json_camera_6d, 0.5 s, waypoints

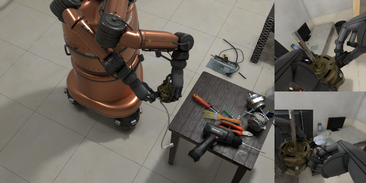R 67 12 1382, 62 24 74, 29 81 -51, 8, tips 13 30 104, 21 50 105, 5 51 105, -9 34 53. L 123 0 1393, -39 59 71, -28 -81 52, 68, tips 12 0 105, 17 -80 106, 3 -80 105, -11 -80 102. Camera 1460, -2 -58 -81
{"right": {"position": [0.067, 0.012, 1.382], "rotation": [0.727, -0.528, -0.438, 0.286, 0.814, -0.506], "gripper": 0.008, "thumb": [0.013, 0.030, 0.104], "index": [0.021, 0.050, 0.105], "middle": [0.005, 0.051, 0.105], "ring": [-0.009, 0.034, 0.053]}, "left": {"position": [0.123, 0.000, 1.393], "rotation": [-0.879, -0.007, -0.477, -0.278, -0.805, 0.523], "gripper": 0.068, "thumb": [0.012, 0.000, 0.105], "index": [0.017, -0.080, 0.106], "middle": [0.003, -0.080, 0.105], "ring": [-0.011, -0.080, 0.102]}}

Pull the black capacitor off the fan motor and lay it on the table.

{"right": {"position": [0.067, 0.011, 1.382], "rotation": [0.727, -0.528, -0.439, 0.288, 0.815, -0.503], "gripper": 0.000, "thumb": [0.020, 0.072, 0.073], "index": [0.015, 0.024, 0.092], "middle": [0.004, 0.027, 0.090], "ring": [-0.009, 0.034, 0.049]}, "left": {"position": [0.123, -0.001, 1.390], "rotation": [-0.880, -0.008, -0.475, -0.277, -0.803, 0.528], "gripper": 0.053, "thumb": [0.016, -0.053, 0.092], "index": [0.017, -0.054, 0.106], "middle": [0.003, -0.062, 0.104], "ring": [-0.011, -0.070, 0.102]}}
